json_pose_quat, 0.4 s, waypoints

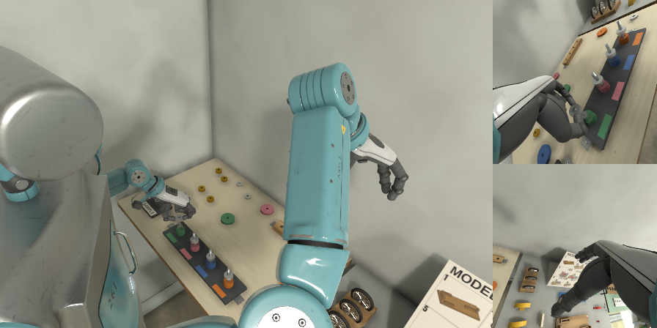R 552 -30 1295, 0 0 -100, 100 0 0, 96, tips 15 -12 123, 21 106 124, 4 106 125. L 244 395 869, 0 0 -100, -100 3 0, 10, tips 18 -29 106, 18 -64 108, 6 -45 63. Base. Camera 261 -415 1670, 19 79 -59, 98 -22 3
{"right": {"position": [0.552, -0.030, 1.295], "rotation": [0.001, -0.707, -0.707, 0.001], "gripper": 0.096, "thumb": [0.015, -0.012, 0.123], "index": [0.021, 0.106, 0.124], "middle": [0.004, 0.106, 0.125]}, "left": {"position": [0.244, 0.395, 0.869], "rotation": [0.001, -0.697, 0.717, 0.001], "gripper": 0.010, "thumb": [0.018, -0.029, 0.106], "index": [0.018, -0.064, 0.108], "middle": [0.006, -0.045, 0.063]}, "base": [0.000, 0.000, 0.000]}

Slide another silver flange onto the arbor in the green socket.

{"right": {"rotation": [0.000, -0.707, -0.707, 0.000]}, "left": {"position": [0.245, 0.395, 0.858], "rotation": [0.001, -0.702, 0.712, 0.001], "gripper": 0.000, "thumb": [0.018, -0.033, 0.104], "index": [0.019, -0.058, 0.106]}}
